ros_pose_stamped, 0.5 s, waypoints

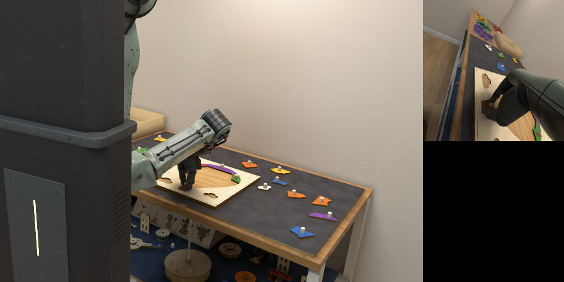R 414 -21 44, 2 2 -100, 69 73 3, 7, tips 20 38 148, 21 74 150, 8 54 78, -13 50 69. Base. Camera -655 -477 579, 89 32 -32, 36 -93 8
pose: {position: {x: 0.4136, y: -0.0215, z: 0.0442}, orientation: {x: 0.370, y: 0.929, z: 0.013, w: 0.006}}
gripper: {position: 0.0069}
thumb: {thumb_x: 0.0195, thumb_y: 0.0379, thumb_z: 0.1482}
index: {index_x: 0.0209, index_y: 0.0741, index_z: 0.1501}
middle: {middle_x: 0.0082, middle_y: 0.0535, middle_z: 0.0776}
ring: {ring_x: -0.0133, ring_y: 0.0504, ring_z: 0.0691}
base: {forward: 0.0000, left: 0.0000, turn_left: 0.000}

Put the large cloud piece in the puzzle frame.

pose: {position: {x: 0.4134, y: -0.0214, z: 0.0600}, orientation: {x: 0.370, y: 0.929, z: 0.013, w: 0.006}}
gripper: {position: 0.0081}
thumb: {thumb_x: 0.0196, thumb_y: 0.0370, thumb_z: 0.1482}
index: {index_x: 0.0205, index_y: 0.0747, index_z: 0.1501}
middle: {middle_x: 0.0083, middle_y: 0.0503, middle_z: 0.0858}
ring: {ring_x: -0.0133, ring_y: 0.0483, ring_z: 0.0788}
